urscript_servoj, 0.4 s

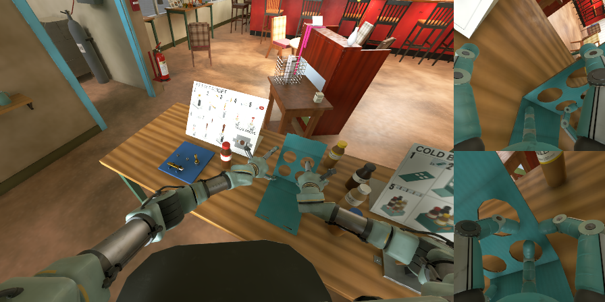R joints 21 49 -55 108 5 -91 -89, 529 -398 919, 78 -46 -42, -57 -25 -78, 28, tips 0 -23 133, 20 11 132, -18 10 132. L joints 48 -5 -77 59 16 -30 -136, 606 -225 909, 62 -62 -48, 26 -42 87, 142, tips 0 82 147, 71 -41 147, -71 -40 148. Torso joints 499. Base. Camera 104 -7 1534, 68 -4 -73, -6 -100 0
servoj([0.3645, 0.8610, -0.9607, 1.8820, 0.0935, -1.5803, -1.5525]) # right
rq_move(204) # right
set_thumb([0.000, -0.023, 0.133]) # right
set_index([0.020, 0.011, 0.132]) # right
set_middle([-0.018, 0.010, 0.132]) # right
servoj([0.8353, -0.0948, -1.3396, 1.0264, 0.2861, -0.5314, -2.3755]) # left
rq_move(0) # left
set_thumb([0.000, 0.082, 0.147]) # left
set_index([0.071, -0.041, 0.147]) # left
set_middle([-0.071, -0.040, 0.148]) # left
set_torso([0.499])
set_base([0.000, 0.000, 0.0000])

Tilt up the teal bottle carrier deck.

servoj([0.2612, 0.7871, -1.0121, 1.7951, -0.3422, -1.6421, -1.3391]) # right
rq_move(230) # right
set_thumb([0.000, -0.011, 0.125]) # right
set_index([0.003, 0.002, 0.122]) # right
set_middle([-0.001, 0.001, 0.120]) # right
servoj([0.8235, -0.1021, -1.3361, 1.0108, 0.2518, -0.5315, -2.3776]) # left
set_middle([-0.076, -0.056, 0.140]) # left
set_base([0.000, 0.000, 0.0003])
